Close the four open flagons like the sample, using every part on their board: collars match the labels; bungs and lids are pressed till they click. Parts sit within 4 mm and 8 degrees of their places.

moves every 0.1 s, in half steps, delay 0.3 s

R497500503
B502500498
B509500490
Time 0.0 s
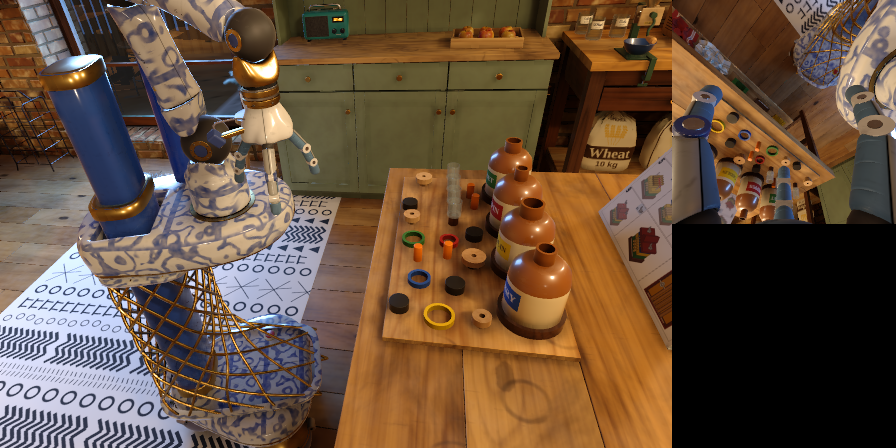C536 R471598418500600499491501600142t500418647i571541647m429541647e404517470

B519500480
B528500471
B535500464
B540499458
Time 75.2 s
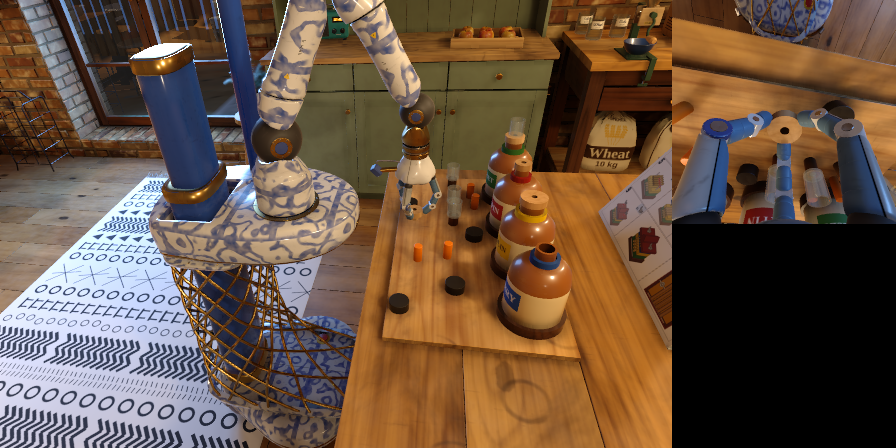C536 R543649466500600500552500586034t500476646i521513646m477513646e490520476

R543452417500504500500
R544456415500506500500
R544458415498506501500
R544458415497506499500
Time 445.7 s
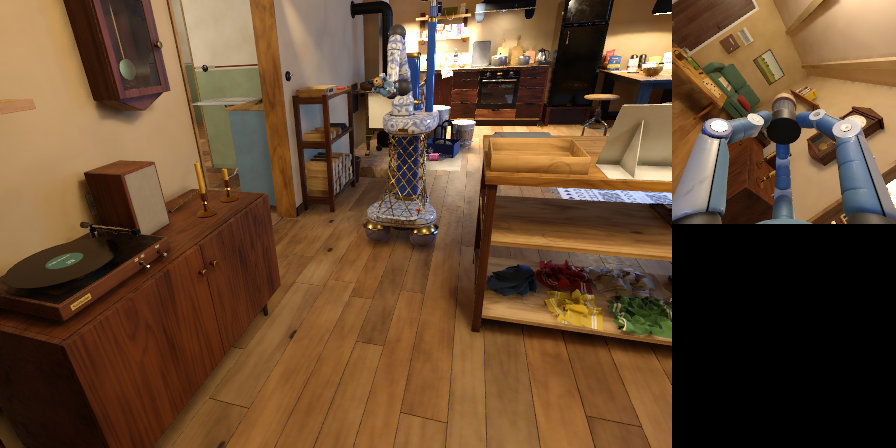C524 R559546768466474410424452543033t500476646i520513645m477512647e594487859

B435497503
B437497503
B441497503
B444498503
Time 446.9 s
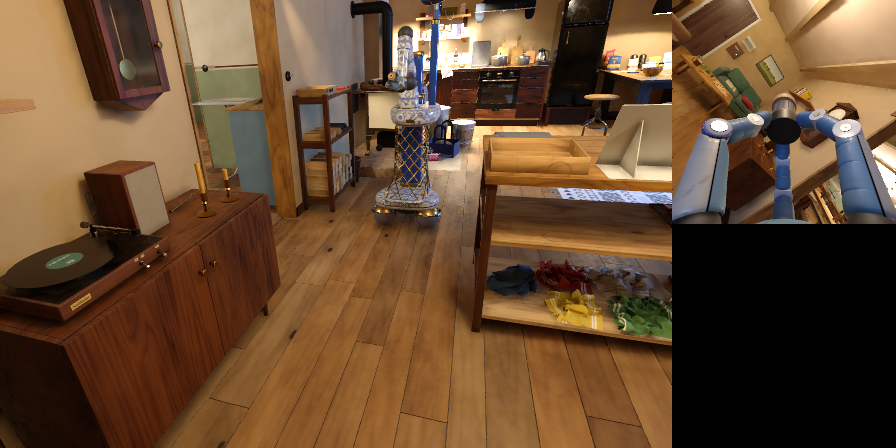C524 R584546836468474409422452541033t500476646i520512646m477512647e616487926

B481499501
B486499501
B490500501
B495500500
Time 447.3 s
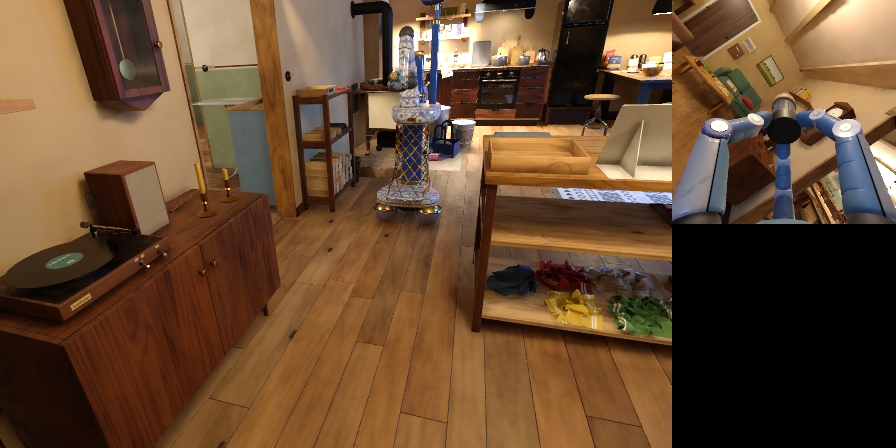C524 R588545848468474409422452541033t500476646i520512646m477512647e620487936

hold
hold
hold
hold
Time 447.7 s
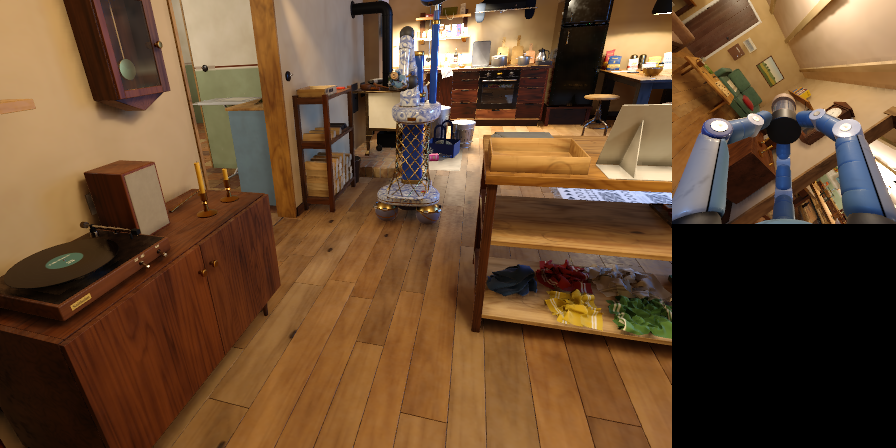C524 R589546851468474409422452541033t500476646i520512646m477512647e620487939

hold
hold
hold
hold
hold
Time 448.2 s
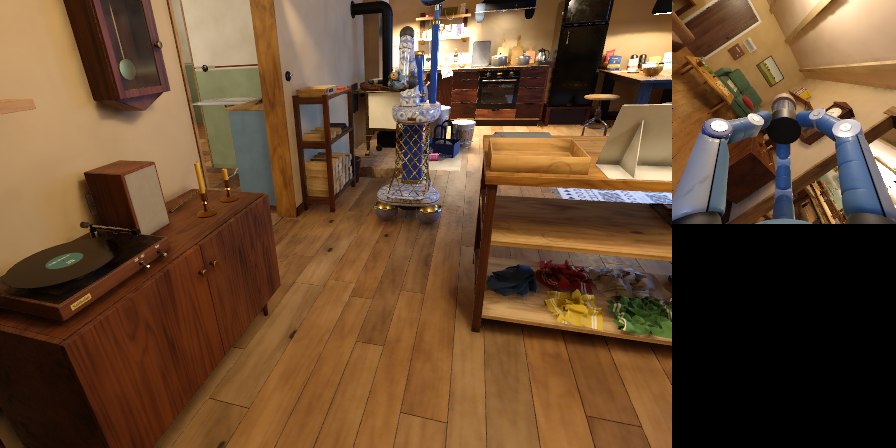C524 R589546851468474409422452541033t500476646i520512646m477512647e620487939

B500501500
hold
B500502500
Rt499516493i481489490m520488490 B500502500
B499503500
B499503500
B500504500
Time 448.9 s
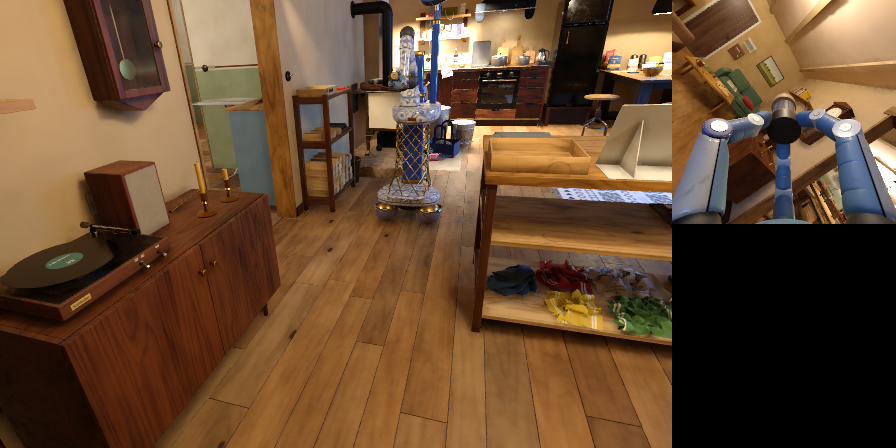C524 R590546850468474409422452541033t500476646i520512646m477512647e621487939

B500504500
B500504500
B500504500
B500505500
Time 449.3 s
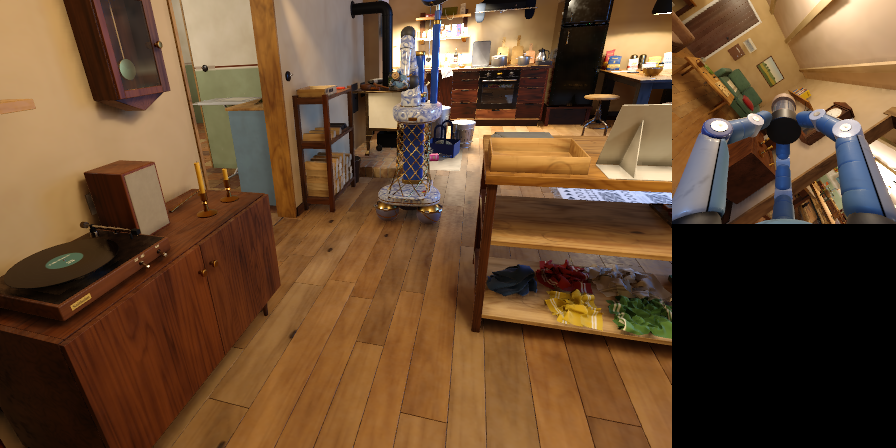C524 R591546850468474409422452540033t500476646i520513646m477512647e622487938

B499505500
B499505500
B500505500
B500505500
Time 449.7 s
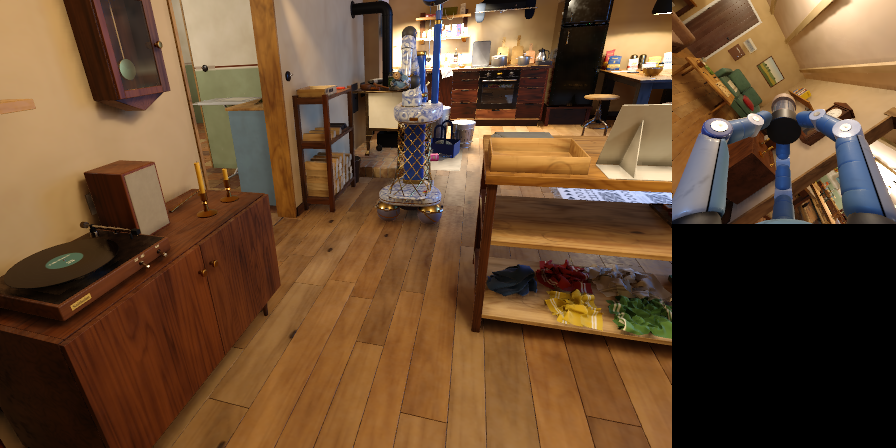C524 R593546849468474409422452540033t500476646i520513646m477512647e624487938

B500505500
B499506500
B499506500
B500506499
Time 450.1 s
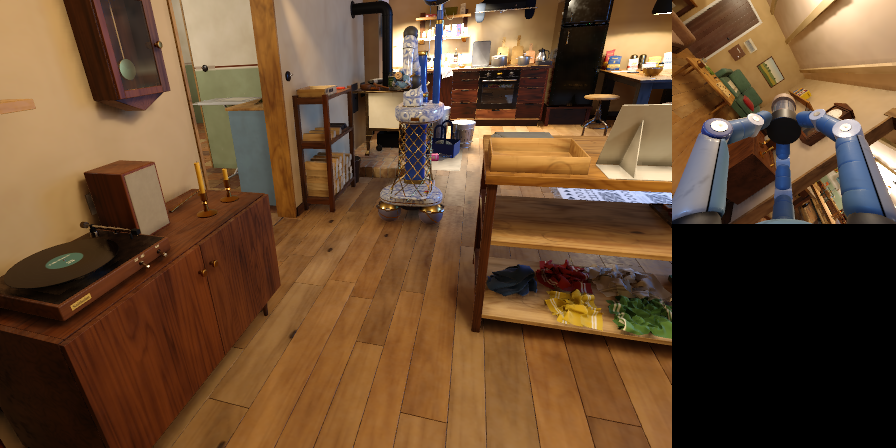C524 R595546849468474409422452541033t500476646i520513646m477512647e626487937

B500505499
B500505500
B499505500
B499505500
